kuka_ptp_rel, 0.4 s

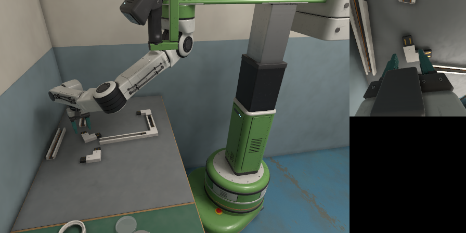R joints -40 68 98 84 -69 -81 19, 813 -65 60, 0 0 -100, -92 -40 0, 56. Torso joints 472. Base. Camera 517 957 718, -16 -84 -52, -98 18 0

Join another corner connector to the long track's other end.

PTP_REL {A1 0.57, A2 -1.99, A3 0.83, A4 -1.48, A5 1.73, A6 1.41, A7 -0.34}
